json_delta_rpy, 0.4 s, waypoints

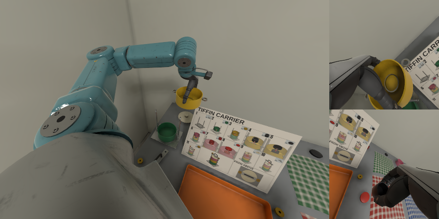R 425 -241 201, 0 0 -100, 100 0 0, 37, tips 16 19 124, 21 71 126, 4 70 125. L 451 358 330, -7 -3 -100, -89 -45 8, 96, tips 16 24 117, 22 -111 120, 4 -109 125. Base. Head 55 42. Camera 102 68 632, 43 61 -67, 82 -57 0

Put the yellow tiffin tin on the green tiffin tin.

{"right": {"position": {"x": 0.0, "y": 0.0, "z": 0.5}, "rotation": {"roll": 0.1, "pitch": -0.1, "yaw": 0.0}, "grip": 0.22, "thumb": {"thumb_x": 0.9, "thumb_y": 16.7, "thumb_z": -3.8}, "index": {"index_x": -0.3, "index_y": -10.3, "index_z": -2.5}, "middle": {"middle_x": 0.8, "middle_y": -5.6, "middle_z": -1.6}}, "left": {"position": {"x": 30.5, "y": -39.0, "z": 1.1}, "rotation": {"roll": -0.2, "pitch": -0.2, "yaw": -4.6}, "thumb": {"thumb_x": -2.9, "thumb_y": -17.0, "thumb_z": 5.1}, "index": {"index_x": -1.3, "index_y": 19.7, "index_z": 4.9}, "middle": {"middle_x": 0.8, "middle_y": 19.8, "middle_z": 1.9}}, "base": {"forward": -2.6, "left": 0.8, "turn_left": 4.5}, "head": {"pan": -0.1, "tilt": 0.0}}
